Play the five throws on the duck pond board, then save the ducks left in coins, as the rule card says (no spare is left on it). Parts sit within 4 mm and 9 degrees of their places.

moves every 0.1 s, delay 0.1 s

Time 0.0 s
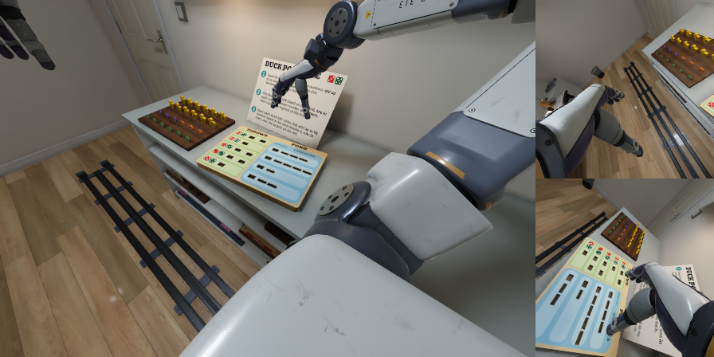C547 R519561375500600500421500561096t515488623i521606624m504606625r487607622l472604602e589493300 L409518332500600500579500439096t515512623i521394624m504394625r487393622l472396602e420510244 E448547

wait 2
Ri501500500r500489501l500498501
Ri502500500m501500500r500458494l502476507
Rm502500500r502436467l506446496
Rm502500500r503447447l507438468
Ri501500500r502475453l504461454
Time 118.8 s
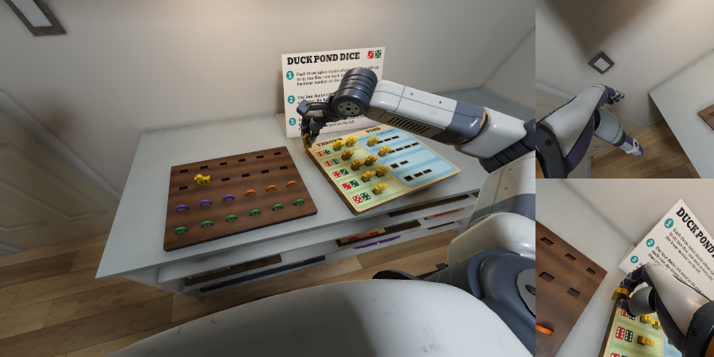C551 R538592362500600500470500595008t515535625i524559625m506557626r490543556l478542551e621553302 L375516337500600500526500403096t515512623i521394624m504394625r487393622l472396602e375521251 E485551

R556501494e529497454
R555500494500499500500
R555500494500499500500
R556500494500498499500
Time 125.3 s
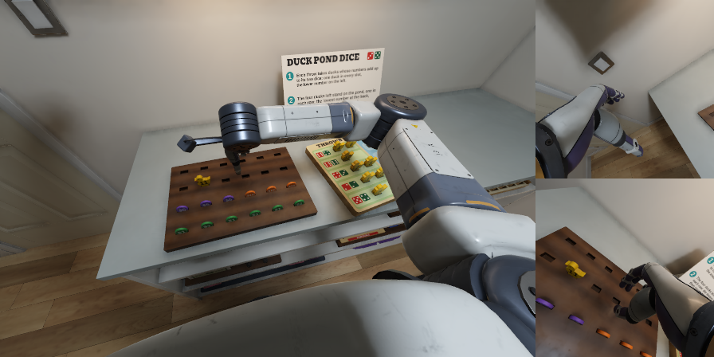C551 R476597338501600500470500595036t515521624i524572625m506572625r490540566l478539560e565556332 L375517337500600500526500403096t515512623i521394624m504394625r487393622l472396602e375521251 E485551

R448503494500501501500e448498498
R459507495501501501500e459501496
R471509497501502501500
R484507499
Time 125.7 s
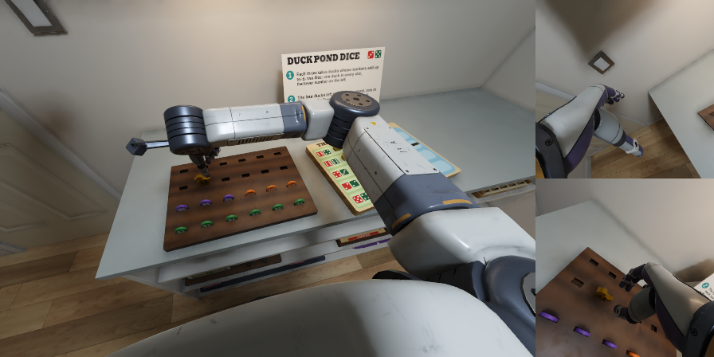C551 R455597335500600500472500596036t515521624i524572625m506572625r490540566l478539560e543555331 L375516337500600500526500403096t515512623i521394624m504394625r487393622l472396602e375521251 E485551

R493507499500501500500
R498504500500501500500
hold
hold
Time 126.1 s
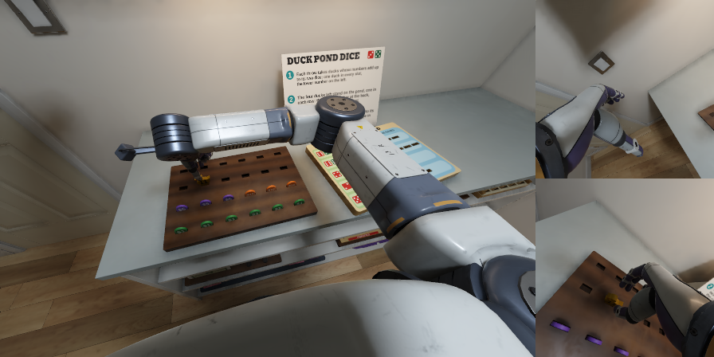C551 R450600335500600500474500596036t515521624i524572625m506572625r490540566l478539560e538556330 L375516337500600500526500403096t515512623i521394624m504394625r487393622l472396602e375521251 E485551

hold
R500509500t500506500i500495500m500495500
R500518500
R500523500i500495500m500495500
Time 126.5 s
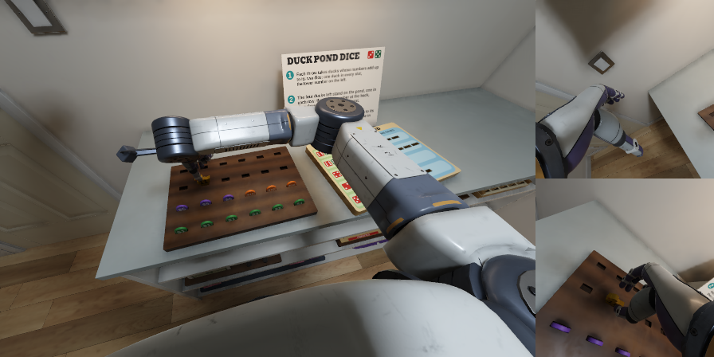C551 R450602335500600500474500597031t515524625i524570626m506570626r490540566l478539560e538557330 L375516337500600500526500403096t515512623i521394624m504394625r487393622l472396602e375521251 E485551

R500522500t500505500i500494500m500495500
R500516500t500504500i500495500m500495500
R501510500t500504500i500494500m500495500
Rt500504500i500494500m500494500
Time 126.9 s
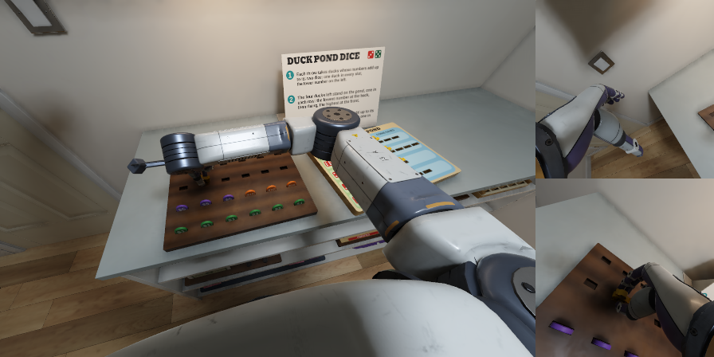C551 R450610335500600500474500597019t515530625i524563626m506564626r490540566l478539560e539562329 L375516337500600500526500403096t515512623i521394624m504394625r487393622l472396602e375521251 E485551

R500501500t500505500i500494500m500495500
Rt500505500i500494500m500494500
Rt500505500i500494500m500494500
Rt500502499i500498499m500499499
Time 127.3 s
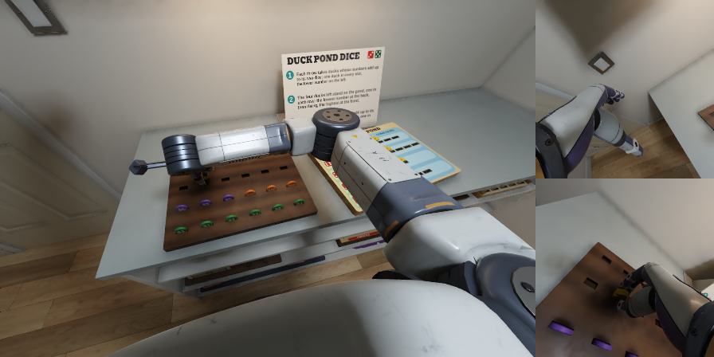C551 R450610335500600500474500597009t515533625i524557626m506558626r490540566l478539560e539563329 L375516337500600500526500403096t515512623i521394624m504394625r487393622l472396602e375521251 E485551

Rt501507497i499497498m500498498r500500499l501501499
Rt501511496i499496498m500497497r500500497l501501497
hold
Rt501509498r500500497l501500497
